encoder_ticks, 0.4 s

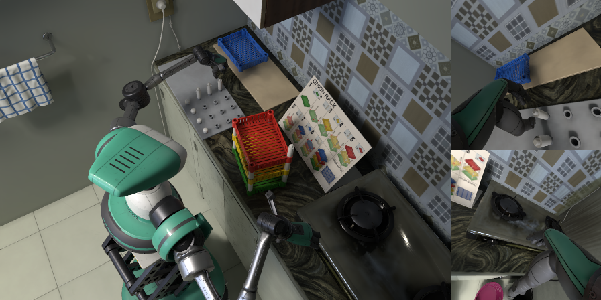R joints 122 105 -77 132 -101 100 -130, 341 -428 1143, 1 1 -100, 86 -51 0, 96, tips 15 -12 123, 21 106 124, 4 106 125, -13 107 122, -28 104 102. L joints 82 54 -63 64 62 -64 22, 664 446 985, 0 0 -100, -97 -23 0, 32, tips 14 -23 124, 24 -70 125, 7 -70 125, -10 -40 66, -21 -39 60. Torso joints 253. Base. Camera -124 -688 2438, 32 44 -84, 80 -60 -1
3434,3248,1172,3547,902,3187,574,96,15,-12,123,21,106,124,4,106,125,-13,107,122,-28,104,102,2980,2666,1328,2774,2759,1314,2295,32,14,-23,124,24,-70,125,7,-70,125,-10,-40,66,-21,-39,60,253,0,0,2048

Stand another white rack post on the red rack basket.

3432,3248,1170,3547,901,3186,574,96,15,-12,123,21,106,124,4,106,125,-13,107,122,-28,104,102,2979,2670,1309,2771,2765,1336,2303,32,15,-24,124,24,-70,125,7,-70,125,-10,-41,66,-21,-39,60,253,0,0,2048
